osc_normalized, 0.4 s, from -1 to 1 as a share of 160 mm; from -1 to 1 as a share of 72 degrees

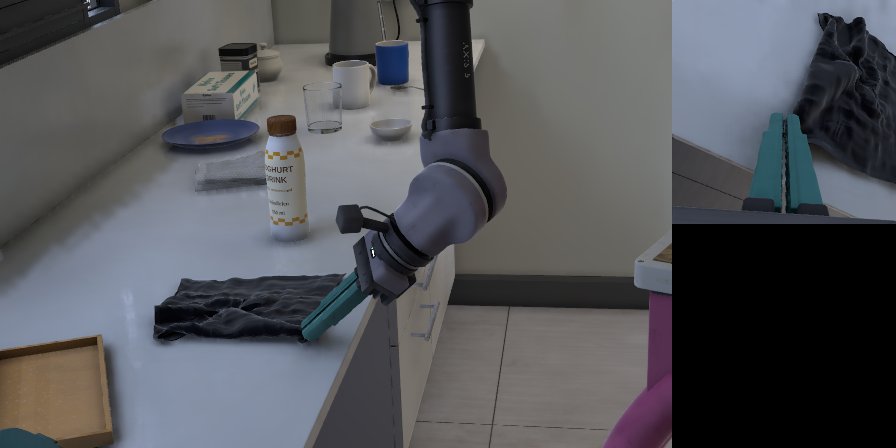R 722 186 846, 67 27 -69, 63 -70 34, 3. Camera -44 1128 1394, 57 -75 -33, -81 -59 -6

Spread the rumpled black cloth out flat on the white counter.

[-0.017, 0.012, 0.068, 0.000, 0.000, 0.000, 0.35]
